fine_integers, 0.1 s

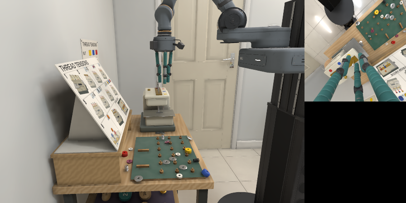R 486 -110 260, 1 0 -100, -3 100 -1, 31. Base. Camera 561 832 413, -2 -96 -26, -100 2 -2
48580,-11006,25999,-527,31295,-75,3052,0,0,0

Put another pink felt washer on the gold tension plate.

47892,-5903,24930,-461,31345,28,3054,1,1,0
